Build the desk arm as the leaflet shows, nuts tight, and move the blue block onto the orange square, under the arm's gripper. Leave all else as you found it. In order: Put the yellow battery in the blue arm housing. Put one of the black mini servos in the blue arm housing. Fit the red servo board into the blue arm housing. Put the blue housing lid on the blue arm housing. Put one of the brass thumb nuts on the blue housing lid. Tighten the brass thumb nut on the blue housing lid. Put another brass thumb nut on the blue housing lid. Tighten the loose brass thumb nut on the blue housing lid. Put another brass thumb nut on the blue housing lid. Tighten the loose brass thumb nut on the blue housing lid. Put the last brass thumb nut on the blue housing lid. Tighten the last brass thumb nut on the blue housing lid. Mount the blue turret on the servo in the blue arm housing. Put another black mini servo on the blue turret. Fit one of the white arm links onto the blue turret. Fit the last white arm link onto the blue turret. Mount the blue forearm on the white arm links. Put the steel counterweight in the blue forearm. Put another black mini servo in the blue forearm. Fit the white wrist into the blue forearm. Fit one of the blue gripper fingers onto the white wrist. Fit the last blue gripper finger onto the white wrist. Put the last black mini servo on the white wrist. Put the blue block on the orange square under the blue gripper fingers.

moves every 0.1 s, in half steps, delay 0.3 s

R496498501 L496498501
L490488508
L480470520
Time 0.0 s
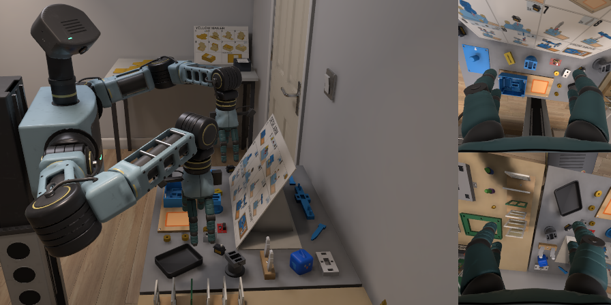C526 R488642443499600500477500597112t519434631i519566631m481566631r481434631e438603388 L503642539500600500523500403111t519566631i519434631m481434631r481566631e450597594

L455466545
L427476574
L404492597
L390502611
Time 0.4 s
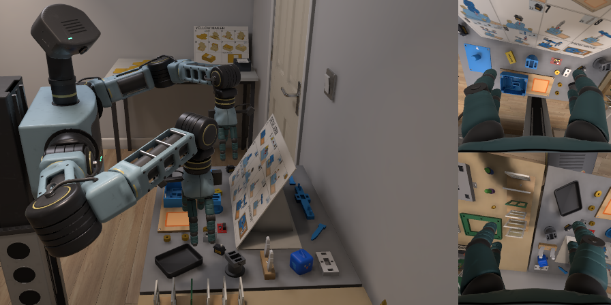C526 R488642443499600500477500597112t519434631i519566631m481566631r481434631e438603388 L500639541500600500523500403111t519566631i519434631m481434631r481566631e448596596

L385508615
L383510616
L387510610
L393508604
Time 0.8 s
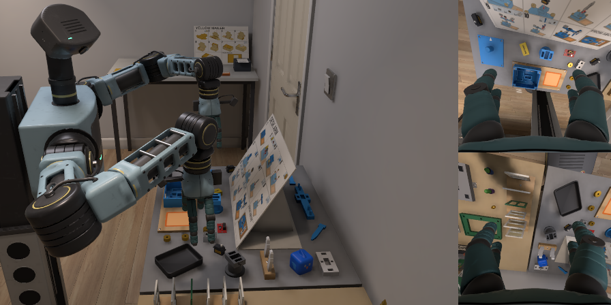C526 R488642444499600500477499597112t519434631i519566631m481566631r481434631e438604388 L485638557501600500523499403111t519566631i519434631m481434631r481566631e436597614

L415506581
L447504552
hold
hold
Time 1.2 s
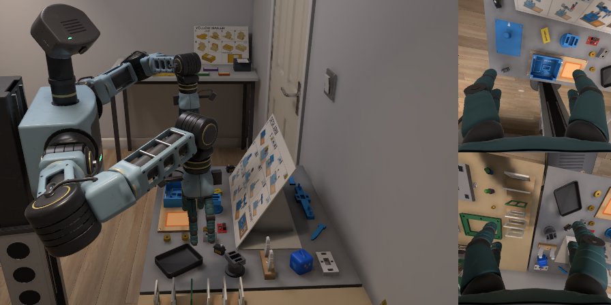C526 R488642444499600500477499597112t519434631i519566631m481566631r481434631e438604388 L469639573501600500523499403111t519566631i519434631m481434631r481566631e418601628

hold
hold
hold
hold
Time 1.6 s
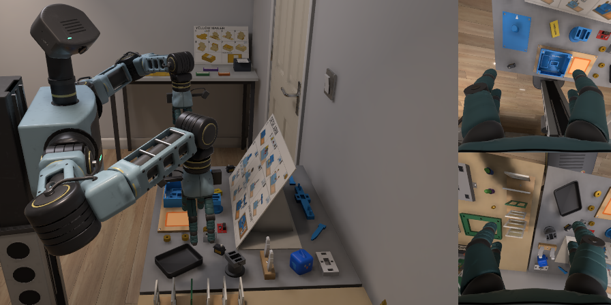C526 R488642444499600500477500597112t519434631i519566631m481566631r481434631e438603388 L466640576500600500523500403111t519566631i519434631m481434631r481566631e415602630

hold
L496498501
L494498502
hold
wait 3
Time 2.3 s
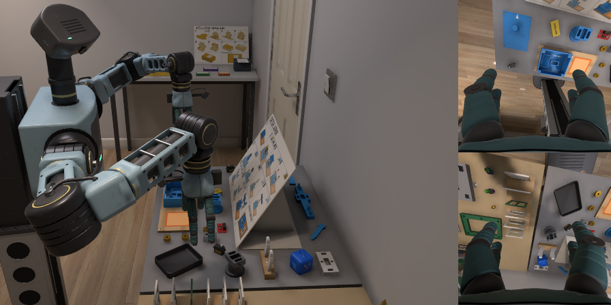C526 R488642444499600500477500597112t519434631i519566631m481566631r481434631e438603388 L466640576500600500523500403111t519566631i519434631m481434631r481566631e415602630

hold
R497494499 L498494501e496488501
R497486499e500484500 L498486501e498480501
R498474501e500472500 L498474501e498470501
R498462501e500458500 L497462499e500462500
R498450501e501448502 L497450499e500452500
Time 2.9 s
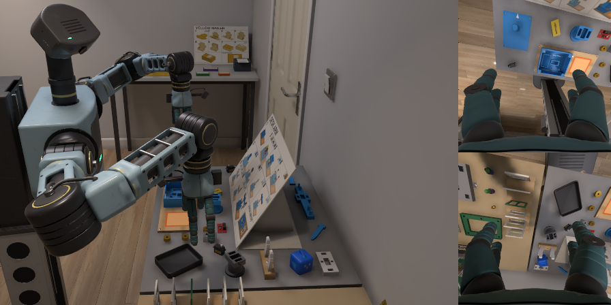C526 R488642444499600500477500597112t519434631i519566631m481566631r481434631e438603388 L466639576500600500523500403111t519566631i519434631m481434631r481566631e414601630

R498438501e499438503 L498440501e502446499
R497434499e499434503 L498434501e502444499
R496438500e498436501 L498438501e502444499
R496438500e500438500 L497438499e502442499
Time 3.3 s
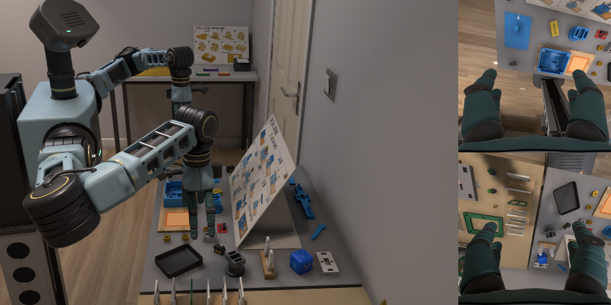C526 R488636444499600500477500597112t519434631i519566631m481566631r481434631e438596388 L466633576500600500523500403111t519566631i519434631m481434631r481566631e414594630

R498440501e500438500 L497440499e500442500
R498442501e501442502 L498444501e500444500
R498450501e500446500 L498450501e500450500
R497450499e500448500 L496452501e500452500
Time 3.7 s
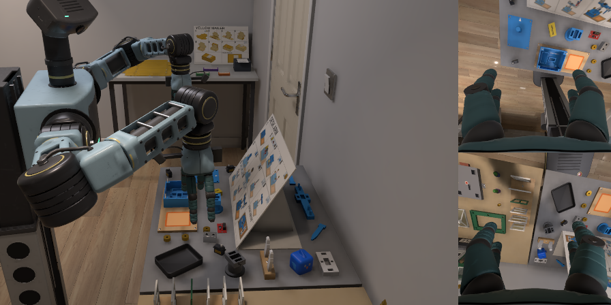C526 R488627444499600500477500597112t519434631i519566631m481566631r481434631e438589388 L466625576500600500523500403111t519566631i519434631m481434631r481566631e414588629

R497448499e500446500 L496446501e500450500
R497448499e500446500 L496448501e500448500
R496444501e500442500 L498444501e500446500
R496444501e500442500 L497444499e500446500
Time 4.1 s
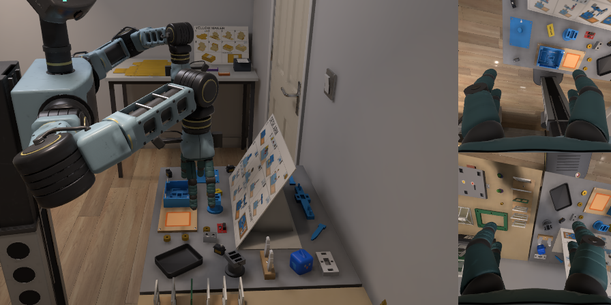C526 R488618444499600500477500597112t519434631i519566631m481566631r481434631e438578388 L466615576500600500523500403111t519566631i519434631m481434631r481566631e414577629

R496448501e500446500 L497448499e500448500
R498448501e500448500 L498448501e500450500
R497452499e500450500 L498452501e500454500
R497454499e500452500 L498454501e500454500
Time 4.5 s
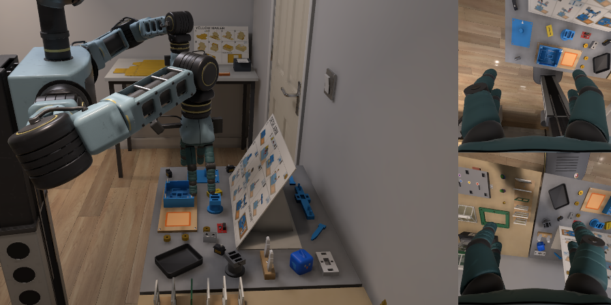C526 R488610444499600500477500597112t519434631i519566631m481566631r481434631e438570388 L466607576500600500523500403111t519566631i519434631m481434631r481566631e414569629

R497454499e500450500 L498454501e500454500
R496452501e500450500 L496452501e500454500
R496452501e500450500 L496454501e500454500
R496452501e502450499 L496454500e500454500
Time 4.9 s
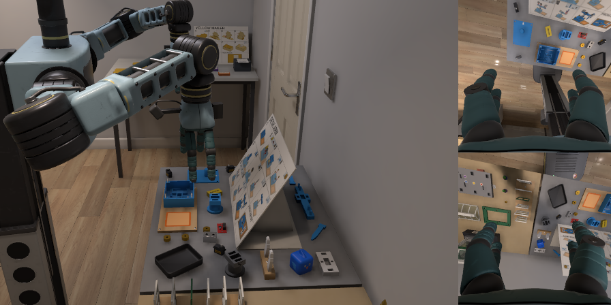C526 R488603443499600500477500597112t519434631i519566631m481566631r481434631e438565388 L466600576500600500523500403111t519566631i519434631m481434631r481566631e414564629

R497450499e500448500 L497450499e500450500
R497450499e500448500 L497450499e500452500
R497452499e500450500 L498452501e500454500
R498452501e500450500 L498454501e500454500
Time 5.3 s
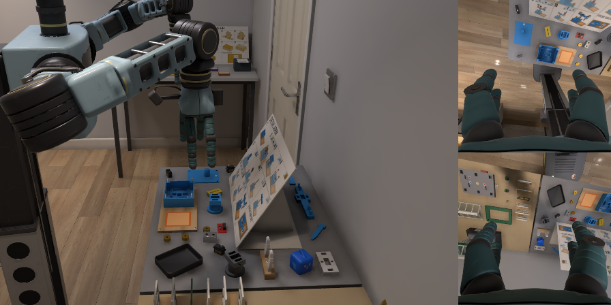C526 R488595444499600500477500597112t519434631i519566631m481566631r481434631e438555388 L466592576500600500523500403111t519566631i519434631m481434631r481566631e414554629

R496454501e502452499 L498454501e500456500
R496452501e502450499 L498452501e500454500
R496450500e500448500 L496450501e500452500
R497450499e500448500 L496450501e500450500
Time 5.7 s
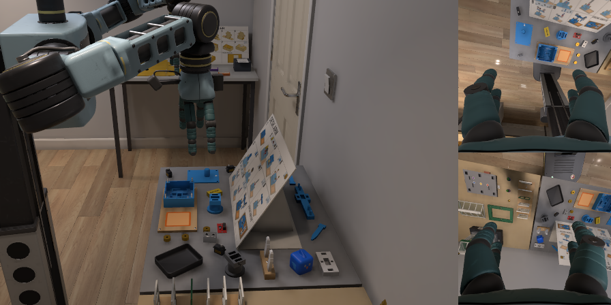C526 R488588443499600500477500597112t519434631i519566631m481566631r481434631e438548388 L466585576500600500523500403111t519566631i519434631m481434631r481566631e414547629

R497454499e500450500 L496454500e500452500
R498462501e502458499 L497462499e501456502
R496472501e502468499 L498472501e501466502
L498484501
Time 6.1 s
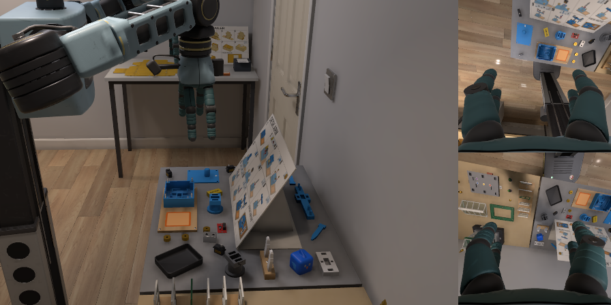C526 R488580444499600500477500597112t519434631i519566631m481566631r481434631e438541388 L466577576500600500523500403111t519566631i519434631m481434631r481566631e414540629

hold
hold
R497498499
hold
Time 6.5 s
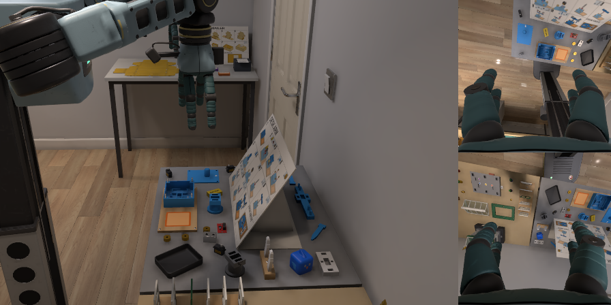C526 R488576444499600500477500597112t519434631i519566631m481566631r481434631e438537388 L466574576500600500523500403111t519566631i519434631m481434631r481566631e414535630

hold
B501501500
B509504497
B521508493
B533513490
L510504509498500501500 B542517487
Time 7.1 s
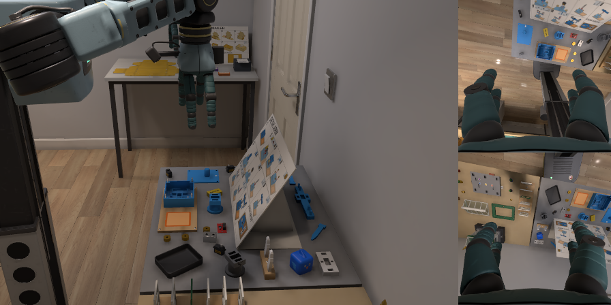C526 R488576444499600500477500597112t519434631i519566631m481566631r481434631e439537389 L466573576500600500523500403111t519566631i519434631m481434631r481566631e415535630

B547519486
B548519485
L498500501 B545518486
B537515488
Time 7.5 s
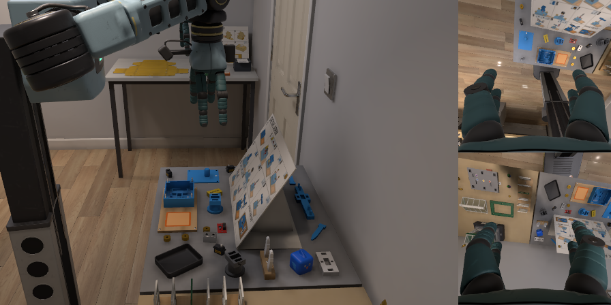C526 R498576449500600500480500598112t519434631i519566631m481566631r481434631e448537397 L480573582500600500520500402111t519566631i519434631m481434631r481566631e433535639

B526510492
B513505496
B508502497
B514501494
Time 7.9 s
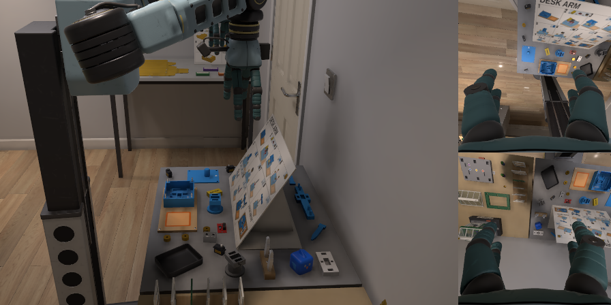C526 R512576456499600500483500599112t519434631i519566631m481566631r481434631e457538403 L498574590499600499517499401111t519566631i519434631m481434631r481566631e449535646

B526502489
B537502484
B545503480
B549503479
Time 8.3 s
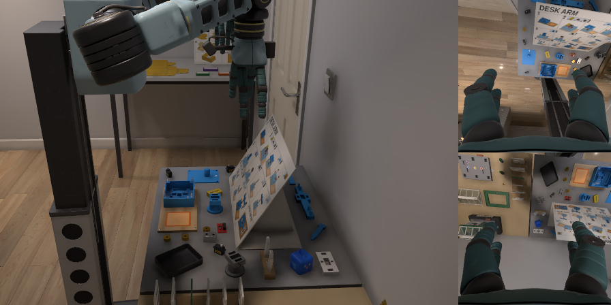C526 R513575456500600500485500599112t519434631i519566631m481566631r481434631e462537405 L502572589501600500515500401111t519566631i519434631m481434631r481566631e460535648

B549503479
B545503481
B537503483
B526502488
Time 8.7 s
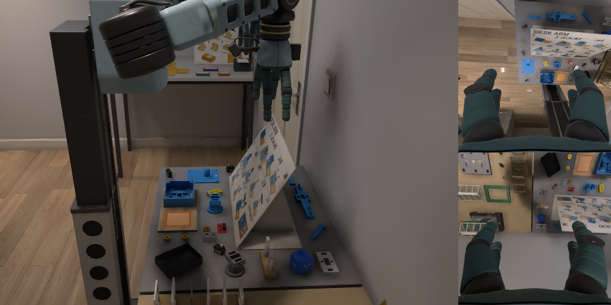C526 R531576455499600500491500600112t519434631i519566631m481566631r481434631e474537406 L528574589499600499510500400111t519566631i519434631m481434631r481566631e486536649

B514501494
hold
hold
hold
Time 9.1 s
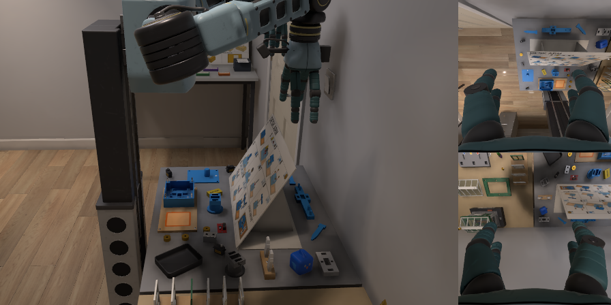C526 R540576453499600500495500600112t519434631i519566631m481566631r481434631e480538407 L542574587500600500506500400111t519566631i519434631m481434631r481566631e499535650

hold
hold
hold
hold
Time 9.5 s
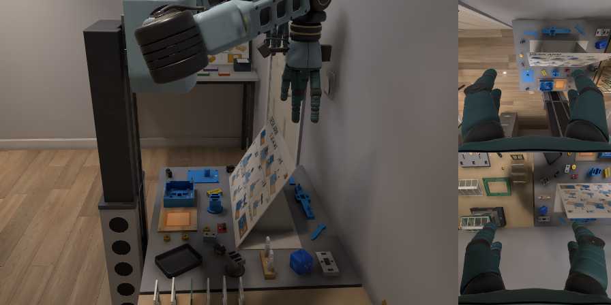C526 R540576453500600500495500600112t519434631i519566631m481566631r481434631e481538407 L542573587500600500505500400111t519566631i519434631m481434631r481566631e501535650

hold
hold
hold
hold
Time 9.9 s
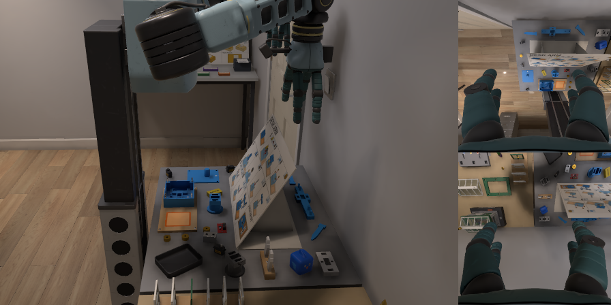C526 R541576453499600500495500600112t519434631i519566631m481566631r481434631e481537407 L543574587500600500505500400111t519566631i519434631m481434631r481566631e501535649

hold
E503501
E521506
E552514
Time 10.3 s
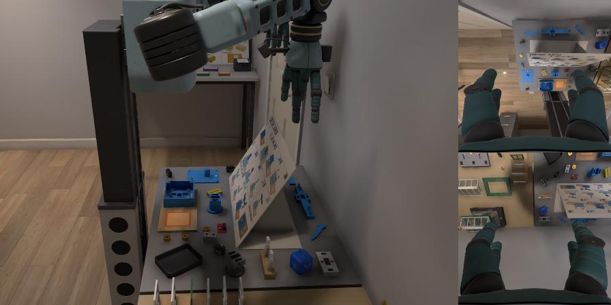C526 R540576453500600500495500600112t519434631i519566631m481566631r481434631e481537407 L543573587500600500505500400111t519566631i519434631m481434631r481566631e501535649

E585523
E607528
E609529
E589524
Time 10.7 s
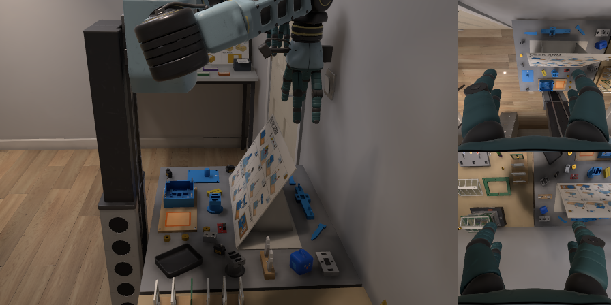C526 R540576453499600500495500600112t519434631i519566631m481566631r481434631e481537407 L543573587500600500505500400111t519566631i519434631m481434631r481566631e501535649

E555515
hold
hold
hold
